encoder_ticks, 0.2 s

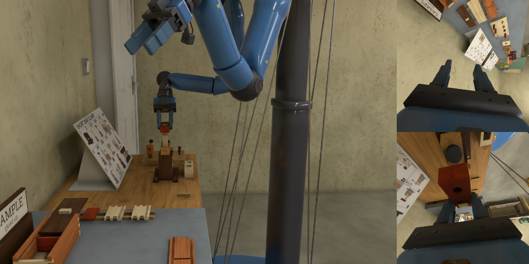R joints 23 -15 112 36 -101 -92, 352 -192 228, 14 57 -81, -97 26 1, 38. L joints 30 21 127 0 -97 0, 543 483 546, 66 39 -64, -50 87 1, 52. Torso joints 843. Base. Camera 658 1237 540, -29 -93 -23, -95 30 0
2311,1878,3322,2458,898,1000,38,2389,2282,3493,2046,939,2044,52,843,0,0,2048

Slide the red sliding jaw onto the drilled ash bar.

2311,1877,3312,2457,907,994,24,2389,2282,3493,2046,939,2044,52,843,0,0,2048
